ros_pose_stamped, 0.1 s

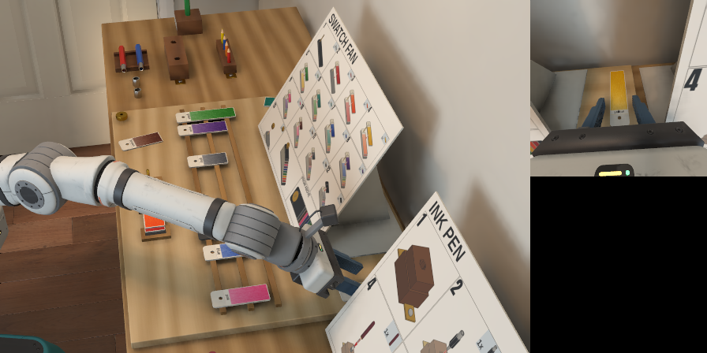R 931 -186 45, 75 23 -62, 29 -96 0, 49. Camera 861 -1154 1003, -7 79 -61, 100 9 0
pose: {position: {x: 0.9308, y: -0.1863, z: 0.0448}, orientation: {x: -0.889, y: -0.130, z: -0.433, w: 0.066}}
gripper: {position: 0.0488}

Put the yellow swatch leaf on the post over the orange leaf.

pose: {position: {x: 0.9323, y: -0.1852, z: 0.0350}, orientation: {x: -0.890, y: -0.127, z: -0.434, w: 0.064}}
